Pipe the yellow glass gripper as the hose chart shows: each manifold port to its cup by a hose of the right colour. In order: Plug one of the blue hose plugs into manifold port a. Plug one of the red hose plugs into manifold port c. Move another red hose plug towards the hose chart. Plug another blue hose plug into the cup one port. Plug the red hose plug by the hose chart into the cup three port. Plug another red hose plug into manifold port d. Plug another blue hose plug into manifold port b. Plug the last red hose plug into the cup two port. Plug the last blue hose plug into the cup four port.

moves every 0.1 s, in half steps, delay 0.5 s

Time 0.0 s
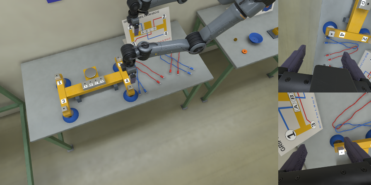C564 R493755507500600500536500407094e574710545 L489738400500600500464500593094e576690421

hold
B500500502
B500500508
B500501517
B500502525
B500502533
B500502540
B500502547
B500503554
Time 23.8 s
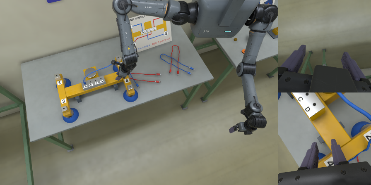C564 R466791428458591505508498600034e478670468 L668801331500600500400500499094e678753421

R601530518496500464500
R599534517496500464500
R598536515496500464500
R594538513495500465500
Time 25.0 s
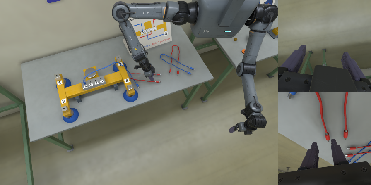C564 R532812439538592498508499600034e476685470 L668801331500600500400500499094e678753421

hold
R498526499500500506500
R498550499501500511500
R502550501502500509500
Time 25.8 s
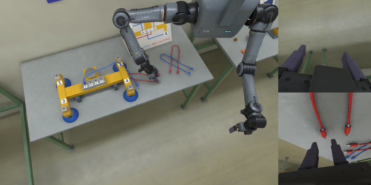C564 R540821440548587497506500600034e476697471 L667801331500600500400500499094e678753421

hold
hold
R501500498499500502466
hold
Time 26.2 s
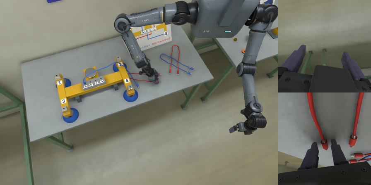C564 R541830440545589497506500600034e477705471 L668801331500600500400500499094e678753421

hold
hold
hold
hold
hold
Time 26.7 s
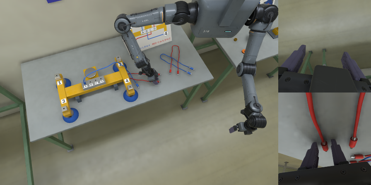C564 R540830440545589497506500600034e478706471 L668801331500600500400500499094e678753421

hold
hold
hold
R502482501
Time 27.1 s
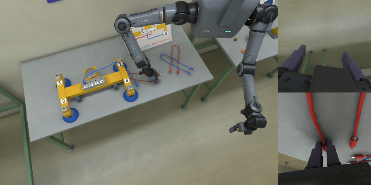C564 R540830440544590497506500600015e478706471 L668801331500600500400500499094e678753421

R499462502
R485450500500498508500
R469444500498496516500
R446446500497494524500
R428454499497492532500
R420458497496492536500
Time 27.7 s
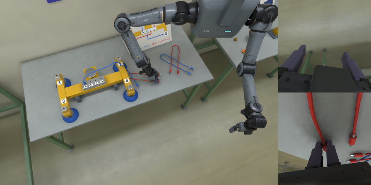C564 R541827440544590497507500600015e477704471 L668801331500600500400500499094e678753421

R418460498497492534500
R416460497497492534500
R414460497496492536500
R416458496496494536500
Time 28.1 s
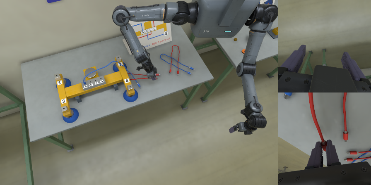C564 R534817440533594497504502600015e476690470 L668801331500600500400500499094e678753421

R414458495496494536500
R415458493496494536500
R415456493496494536500
R413454493494494538500
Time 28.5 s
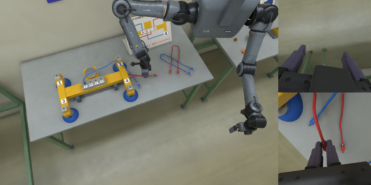C564 R513806439504600495495505600015e477676470 L668801331500600500400500499094e678753421

R413456491494494538500
R413458491496496536500
R412458488496496536500
R409458485496496538500
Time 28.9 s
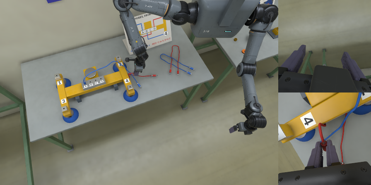C564 R496798438480598492490506599015e479665470 L668801331500600500400500499094e678753421

R407462483496496538500
R408472479496496536500
R409482475496498536500
R414498472497498534500
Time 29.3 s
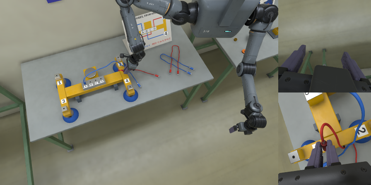C564 R475787436452587487484506598015e482658469 L668801331500600500400500499094e678753421

R425514471498498531500
R444522476499498525500
R465524482499498518500
R484518489499500510500
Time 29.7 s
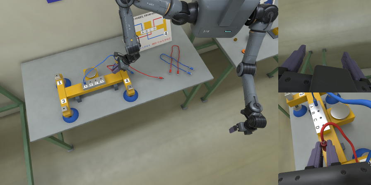C564 R457780432432572483480504598015e482658469 L668801331500600500400500499094e678753421

hold
R500500500
hold
hold
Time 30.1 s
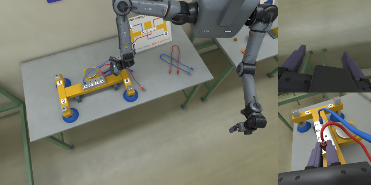C564 R439783426417552481478500598015e478670468 L668801331500600500400500499094e678753421

hold
R478500496500498500500
R456500494499498502500
R446502493
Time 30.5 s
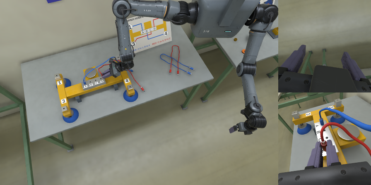C564 R438784425415550481478500598015e477674468 L668801331500600500400500499094e678753421

R446508493
R458510495
R474512497499498502500
R488510499
R498508499500500500500
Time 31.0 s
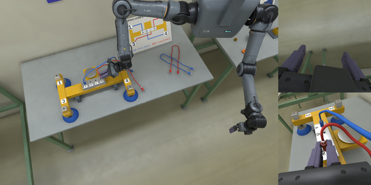C564 R433784424415549480477500597015e477674467 L668801331500600500400500499094e678753421

R500506500
R500506500
R500508500
R502508501
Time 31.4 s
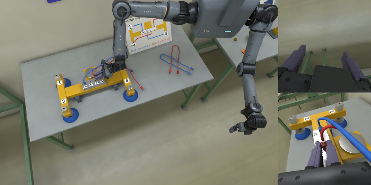C564 R424786423415549480477500597015e477676466 L668801331500600500400500499094e678753421

R502510501501500498500
R504512501
hold
hold
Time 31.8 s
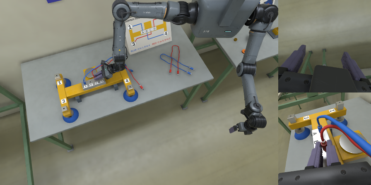C564 R423788423415549480477500597015e477677467 L668801331500600500400500499094e678753421

hold
hold
R503512503
R505518504
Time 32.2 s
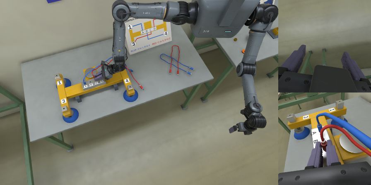C564 R423789423415548480477500597015e477679467 L667801331500600500400500499094e678753421

R507522504
R509524505
R509528505502500492500
R511532507
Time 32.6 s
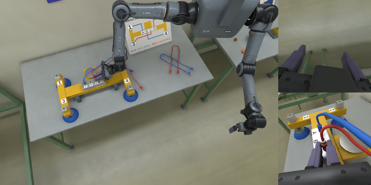C564 R423790423415548480477500597015e477679467 L667801331500600500400500499094e678753421

hold
hold
hold
R507516504502500494500
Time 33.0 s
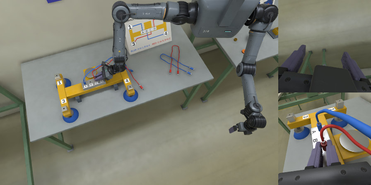C564 R423791423414547480477500597015e476682467 L667801331500600500400500499094e678753421

R504508501501500496500
R502502501501500498500
R500496500500500500500
R498494499
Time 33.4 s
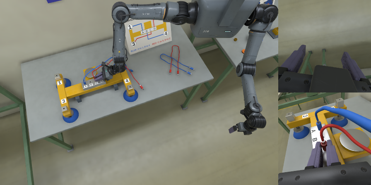C564 R423792423414548480477500597015e476682467 L667801331500600500400500499094e678753421

hold
hold
R499494498499500502510
R499494498499500502508
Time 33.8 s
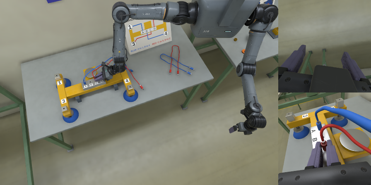C564 R423792423414548480477500597015e476682467 L667801331500600500400500499094e678753421

hold
R500496500
hold
hold
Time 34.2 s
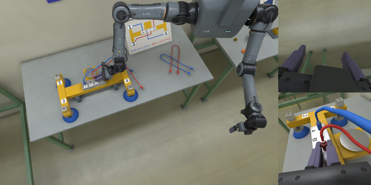C564 R423792423415548480477500597015e476682467 L668801331500600500400500499094e678753421

hold
hold
hold
hold
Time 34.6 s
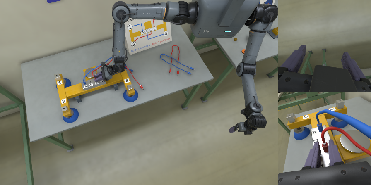C564 R423791423414547480477501597023e476681467 L667801331500600500400500499094e678753421

R515492504500500500511
R533482507501500498500
R549474511498502493500
R562470517493504488500
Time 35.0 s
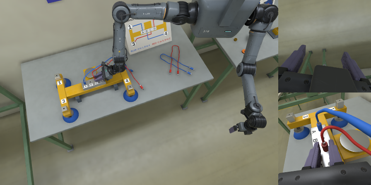C564 R423791423414547480477500597023e476682467 L668801331500600500400500499094e678753421

R573478520489508478500
R579492522487512472500e510454501
R582504519486512469500
R584514513484512469500
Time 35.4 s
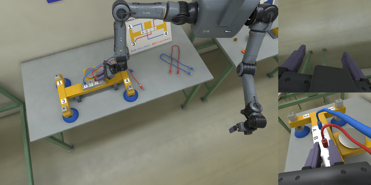C564 R427790424415548480477500597023e477679467 L668801331500600500400500499094e678753421

R582520510484514469500
R581520506486514467500
R578520503486512467500
R576522502486512469500
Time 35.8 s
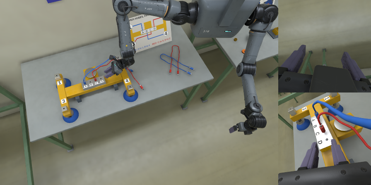C564 R445785429423561480485513598034e479668467 L668801331500600500400500499094e678753421

R577524500486512469500
R575526498484512467500
R573526499484514467500
R571526499486514467500
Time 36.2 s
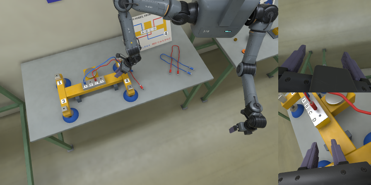C564 R461788431436574479498525597034e480664468 L668801331500600500400500499094e678753421

R569530496486512469500
R568532496486512469500
R564532495486514469500
R560534494486514469500
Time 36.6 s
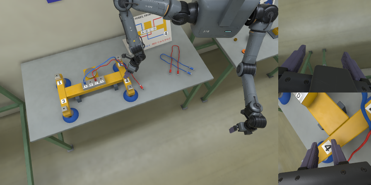C564 R480794431456586475517535592034e480664470 L668801331500600500400500499094e678753421

R557540495486514467500
R552544493486514469500
R541546493485512471500
R531546492487510473500
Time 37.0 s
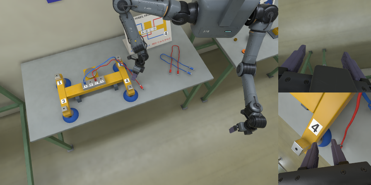C564 R493800430472591470533539586034e478668470 L668801331500600500400500499094e678753421

R519538493491510479500
R509528496494508486500
R502516499496504493500
R500506500
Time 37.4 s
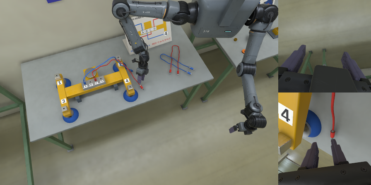C564 R506809429491592462552537577034e477678471 L668801331500600500400500499094e678753421

hold
hold
R498512499507502506500
R497526497511506511500
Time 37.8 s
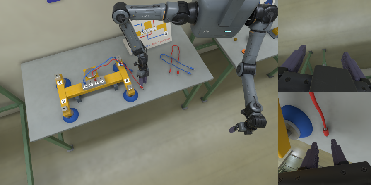C564 R511817427502589455563534570034e476687472 L668801331500600500400500499094e678753421

R495532496515508513500
R492534498517508515500
R490530499511506511500
R489526501505504505500
R491518502
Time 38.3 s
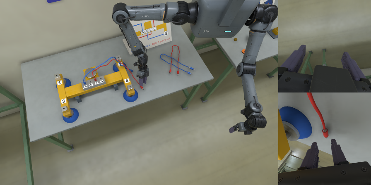C564 R511819427502589455563533570034e476689472 L668801331500600500400500499094e678753421

R496510501
R500504500
R500502500
hold
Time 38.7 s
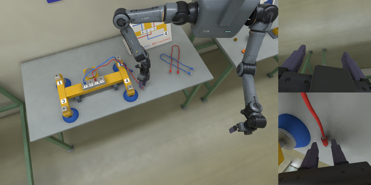C564 R509827427490593466564532570034e476697471 L668801331500600500400500499094e678753421

hold
R500500500500500500466
hold
hold
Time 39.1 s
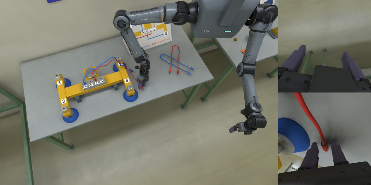C564 R508829427489594466564532569034e476700471 L668801331500600500400500499094e678753421

hold
hold
hold
hold
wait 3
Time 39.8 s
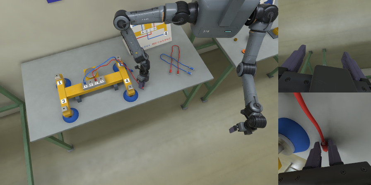C564 R508829427489594466564532569016e477700471 L668801331500600500400500499094e678753421

R502482499
R506464502
R509460511502492499500
R510464524507484498500
R510472540509476496500
R510480553510468494500
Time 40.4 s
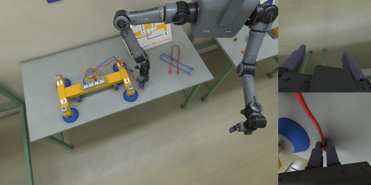C564 R508829427489594467564532569014e477700471 L668801331500600500400500499094e678753421

R509484558510466492500
R508486560512466493500
R506488560512466493500
R508490562510468492500
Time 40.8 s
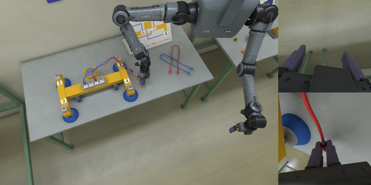C564 R510821430492594468560530574014e476691471 L668801331500600500400500499094e678753421

R507492566510468492500
R504492568510466492500
R502494567511466491500
R501498571511466491500
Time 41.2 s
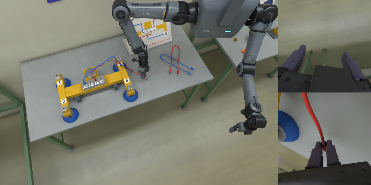C564 R512817444505597477538520590015e476681471 L668801331500600500400500499094e678753421

R500502575510466492500
R498504574508468492500
R494510575509468490500
R490516574509468490500
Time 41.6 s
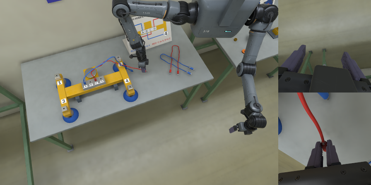C564 R513815458515598487514511598015e477676470 L668801331500600500400500499094e678753421

R487524569509468490500
R484530560507472491500
R482530543504478493500
R484528529501484496500
